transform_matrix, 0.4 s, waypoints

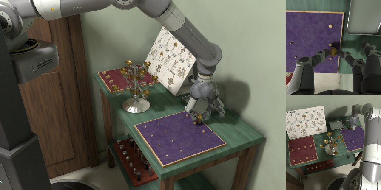R 411 -584 61, -1 0 -100, 76 -65 -1, 23, tips 0 -25 175, 30 94 176, 0 21 178, -30 95 176. Base. Camera -516 -772 712, 77 38 -51, 44 -90 -1
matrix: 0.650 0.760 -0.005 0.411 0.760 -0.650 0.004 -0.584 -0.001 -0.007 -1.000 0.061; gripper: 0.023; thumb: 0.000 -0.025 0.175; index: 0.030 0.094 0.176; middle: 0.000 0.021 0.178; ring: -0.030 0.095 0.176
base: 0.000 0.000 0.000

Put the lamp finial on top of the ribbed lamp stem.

matrix: 0.643 0.766 0.006 0.410 0.766 -0.643 0.003 -0.507 0.006 0.003 -1.000 0.202; gripper: 0.008; thumb: 0.000 -0.020 0.174; middle: 0.000 0.013 0.175
